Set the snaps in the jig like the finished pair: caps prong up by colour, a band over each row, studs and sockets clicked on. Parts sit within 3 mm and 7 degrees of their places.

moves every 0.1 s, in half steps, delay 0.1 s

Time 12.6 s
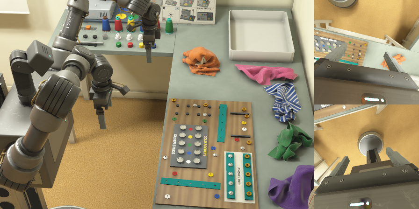C541 R450781559500600500490500400110e430702495 L489791669500600500510500600110e427713681

hold
R500496500 L500496500
R500484500e500484500 L500484500e500484500
R500468500e500468500 L500468500e500468500
R498454499e500454500 L500452500e500454500
R498446499e496450501 L498444499e499450496
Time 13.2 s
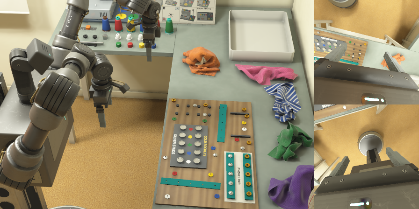C541 R451778559500600500490500400110e430699495 L490788669500600500510500600110e427710681

R498444499e494450500 L498444499e497450495
R501450498e498454499 L500452500e499454498
R501456498e500456500 L501456498e500456500
R502456501e500456500 L501456498e500456500
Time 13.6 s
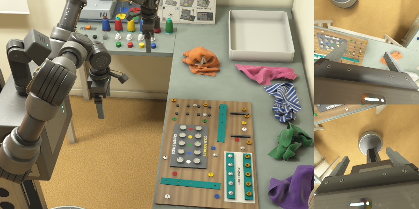C541 R450767559500600500490500400110e429690495 L489777669500600500510500600110e426701681

R500458500e500456500 L500456500e500456500
R498456499e502456501 L500456500e500456500
R498456499e502456501 L500456500e500456500
R500456500e500456500 L498456499e500456500
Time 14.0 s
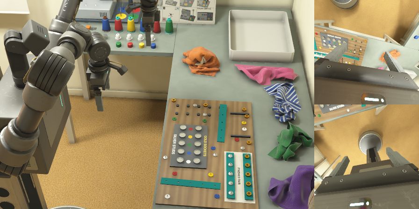C541 R450759559500600500490500400110e429681495 L489769669500600500510500600110e426692681

R500464500e504458501 L498462499e501460504
R500474500e508466500 L500474500e502468507
hold
hold
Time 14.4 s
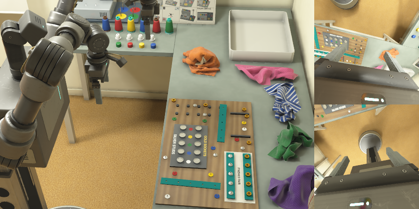C541 R450751559500600500490500400110e430673495 L489761669500600500510500600110e426684681

hold
hold
hold
hold
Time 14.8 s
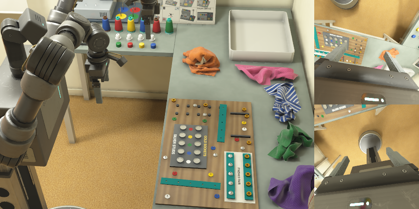C541 R450751559500600500490500400110e430672495 L489761669500600500510500600110e427683681

B507500493
B520500478
L507502496 B536499461
B549498447
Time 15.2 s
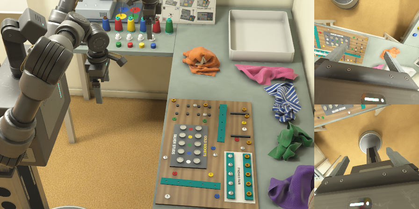C541 R452751557501600500488500401110e432672494 L493760666501600500512500599110e433683680

R517506490 B556497440
R512504490 B555497441
B549498448
B535499463
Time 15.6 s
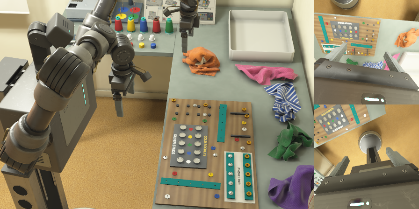C541 R474752539500600500472500404110e441672481 L533762640499600500528500596110e472684664

B519499479
hold
R490496510 L488496510
hold
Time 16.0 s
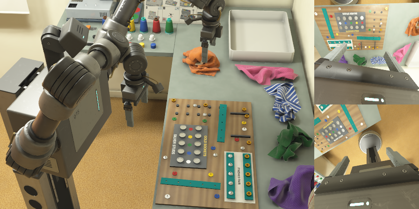C541 R481751530500600501465500406110e444672474 L547761626499600500535500594110e489683655

hold
hold
hold
hold
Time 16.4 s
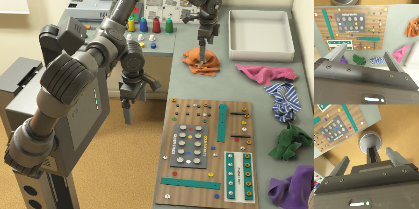C541 R480751531500600500465500406110e444672475 L546761628500600500535500594110e488683656

hold
hold
hold
hold
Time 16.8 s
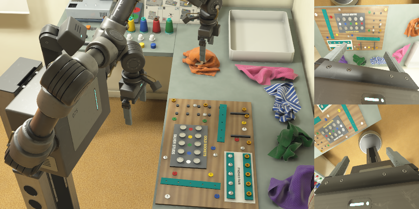C541 R480751532500600500465500406110e444672475 L545761628500600500535500594110e488683656

hold
L500498504
L500496512498500498500
L499494520496498496500
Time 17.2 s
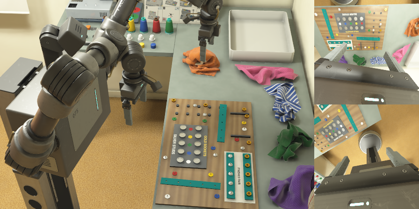C541 R480751531500600500465500406110e444672475 L546761628500600500535500594110e488683656

L501492528494498494500
L501492536492498494500e473504527
L501492542492500494500e467504531
L499492548490498492500e463508539
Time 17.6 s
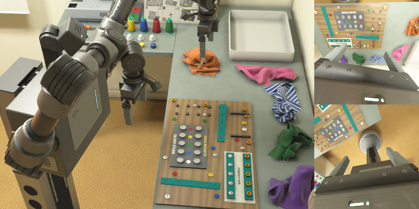C541 R480751531500600500465500406110e444672475 L546760633503600496534502594110e485685661

L496492554488498490500e461516547
L496496562486498490500e456522553
L496502566486500488500e456530557
L496510568484500488500e454538561
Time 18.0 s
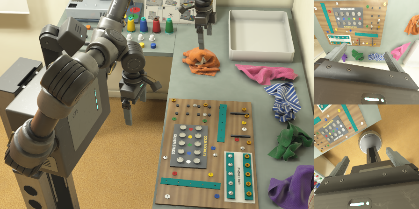C541 R480751531500600500465500406110e444672475 L546758643510599488533508594110e477687669

L494518568482500487500e454546563
L492528568480500487500e456554563
L494538564480502487500e458562563
L496548556480504485500
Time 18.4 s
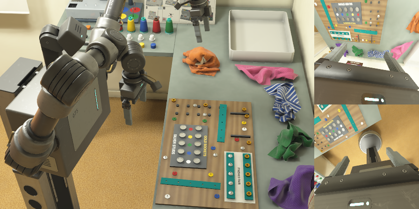C541 R480751531500600500465500406110e444672475 L545762657518595476534517592110e468696682

L499558548480506485500
L503568536478510485500
L509576522478512487500
L514582506480516485500e503598540
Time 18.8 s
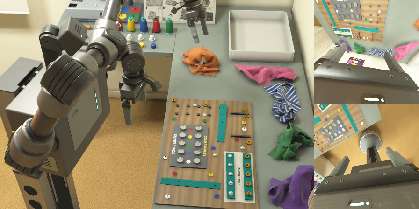C541 R480751531500600500465500406110e444672475 L544773667526589462541526588110e462712694

L520582491482518485500e511602534
L527584473482522483500e523602525
L535580457484524484500e534592515
L540576441487526482500e544590505
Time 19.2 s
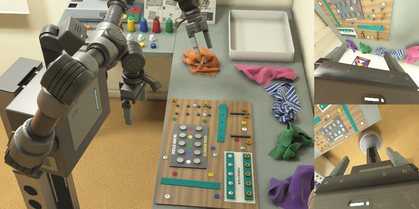C541 R480751531500600500465500406110e444672475 L548789666528580446554533578110e464732701

L544566427489528482500e552582499
L548558415491532480500e564572490
L551548409495534478500e571556480
L551538403499534476500
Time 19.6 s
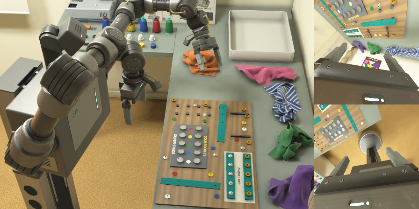C541 R480751531500600500465500406110e444672475 L557803652526571434572531562110e474748700

L549530399503534476500
Re500500500 L549526397507536476500e583522458
L549528395513538478500e593508449
L549534389522542483500e610488427
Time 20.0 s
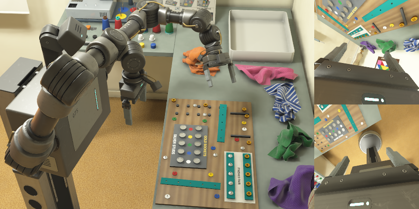C541 R480751531500600500465500406110e444672475 L566810633521567429588518543110e489756694

L543546391530540489500e614480415
L528556419536530497500e594478415
L518558438540526501500e588480414
L511554452540522501500e576480414
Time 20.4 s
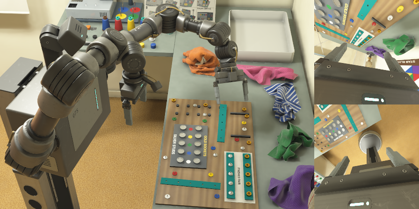C541 R480751531500600500465500406110e444672475 L575819614509578438598505520110e510753679

L509548464540520503500e569480412
L509542472540518501500e558480416
L509532478538518501500
L508522484536516499500
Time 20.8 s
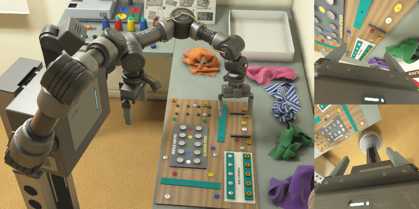C541 R480751532500600500465500406110e444673475 L577829606500592461600503506110e524750661

L508518488534514499500
L508512492530514497500
L508506496526512497500
L508502496522510497500
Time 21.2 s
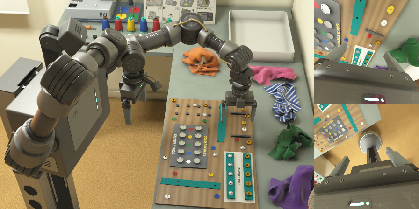C541 R480751531500600500465500406110e444672475 L579833603498599483600502496110e531747647

L508500496518508497500
L506498498516506496500
L506498498512506498500
L504498500
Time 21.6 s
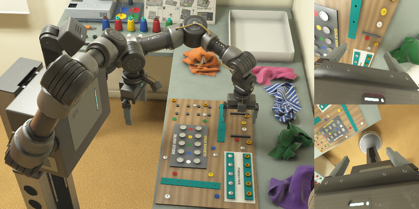C541 R480751531500600500465500406110e444672475 L580833602500600497600500490110e534745639

hold
hold
R497500480500508500500 L498514500500500500460e500498500
R493500456500516500500 L498530500500500500460e502512498
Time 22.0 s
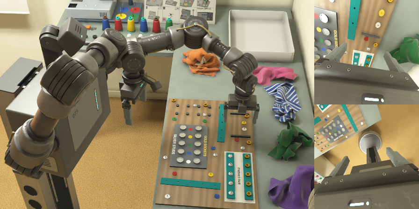C541 R480751531500600500465500406110e444672475 L581833603500600500599500489110e534744637

R492500428500522500500 L498550500502500500460e504524496
R491500410500522500500 L500562498502500500460
R491500400500522500500 L500566498500500498460
R489500398500522500500 L500562500500500498466
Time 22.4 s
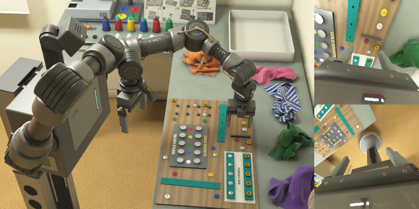C541 R479751519500600500453500411110e441673464 L581841603500600500599500489066e535748635

R487500400500522500500 L500546500
R487500400498522500500 L500528500
R487500398498522500500 L498512500
R489498400498522500500e450512445 L498504500
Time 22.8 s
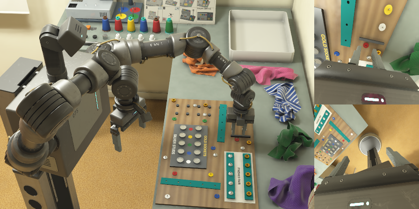C541 R476751499500600501441501420110e433675449 L581851603500600500599500489032e536754634

R489498406500522500500e451512451
R490500416500522500500e457512459
R492500432498522500500
R495500450498520500500
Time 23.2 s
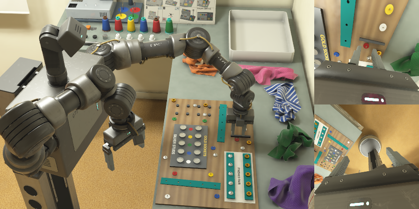C541 R474751480500600501429501429110e424678438 L581852603501600500599499489032e536755634

R497498474
hold
hold
R500500502
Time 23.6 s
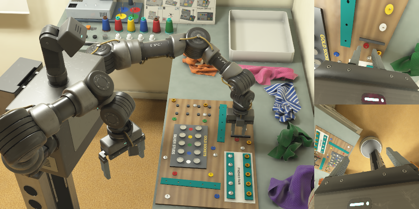C541 R473751473500600500423500436110e421679435 L581852602501600500599499489032e536755634

hold
L500510500
L498528498500498502500
L498540498
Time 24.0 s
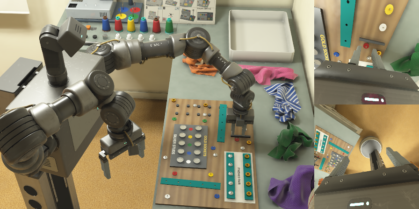C541 R473751474500600500423500436110e421679435 L581852603501600500599499489032e536755634

L498536498
L498526500
L500514500
hold
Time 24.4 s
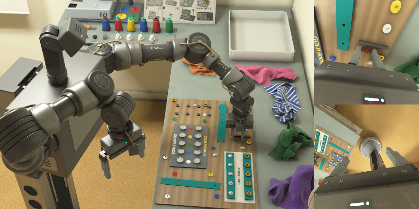C541 R474751474500600500423500436110e421679435 L580859602500600500599501490032e536760632

L500502500
hold
L500502500500500500484
L500500500
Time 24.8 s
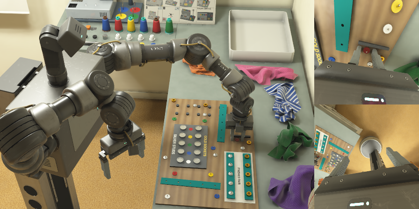C541 R473751474500600500423500436110e421679435 L580860602500600500599500490032e536761632

hold
hold
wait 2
L500484500
L498466502
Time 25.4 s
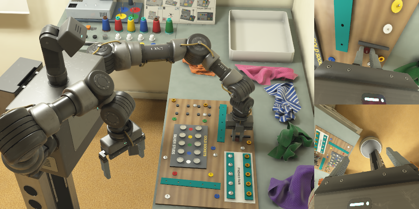C541 R473751474500600500423500436110e421679435 L580860602500600500599500490019e536761632

L486446506
R498500500500502500500 L466440513
L441448522e480458571
L419466532e472468583
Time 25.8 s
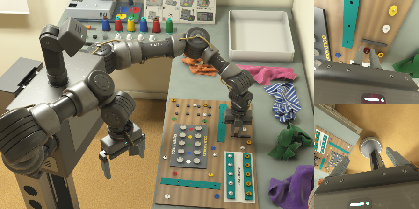C541 R474751474500600500423500436110e421679435 L578851603500600500599500490019e535755638

L407486535e466484585
L403496537e464492577
L401502537
L405500535
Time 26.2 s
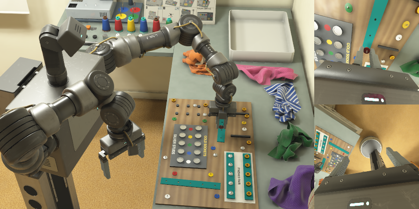C541 R473751474500600500423500437110e421679435 L561847610500600500599500490019e528751654

L417506532
L431506526
L454508517
L470510509
